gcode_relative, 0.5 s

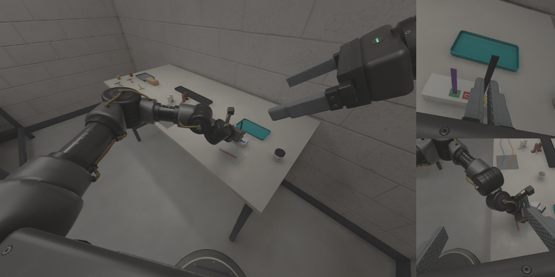R 389 -79 423, 35 69 -64, 92 -37 10, 110. L 655 -33 102, 73 -43 -53, -50 -86 0, 7. Camera 131 16 539, 71 14 -70, 19 -98 0

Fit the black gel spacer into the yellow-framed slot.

T2 G91 G1 X0.2 Y-4.1 Z-11.9 A1.2 B-0.8 C0.0 S0.0
